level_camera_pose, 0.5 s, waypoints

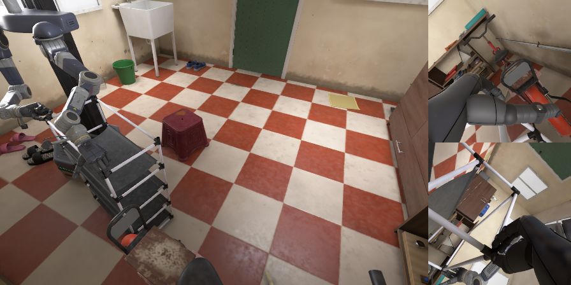R -866 653 902, 78 -1 -63, 63 1 78, 6, tips 15 36 125, 24 58 126, 6 56 123, -10 40 66, -21 39 60. L -442 663 544, 20 97 -16, -74 25 62, 57, tips 92 1 98, 21 -68 126, 5 -74 127, -10 -40 66, -22 -40 59. Base. Camera 1392, 1 67 74, 100 -1 0
R284663475578499437563501578006t500500500i500500500m500500500r500500500l500500500 L390666386520597484426525562057t500500500i500500500m500500500r500500500l500500500 B500500500

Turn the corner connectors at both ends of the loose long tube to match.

R286663473578499437563501578012t499500499m501515508 L387666387519597485426524562045i499512496m501516494
